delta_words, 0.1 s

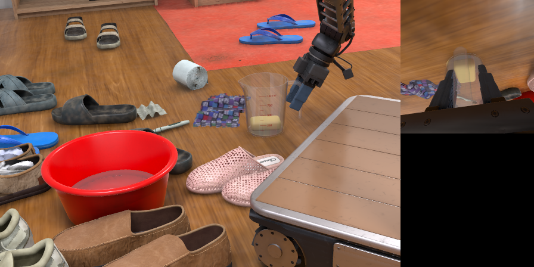R 220 576 1407, -48 88 -3, 8 1 -100, 38. Camera 657, -2 42 91, 100 5 0

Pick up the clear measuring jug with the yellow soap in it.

R down 1 tipaway 0 close 38
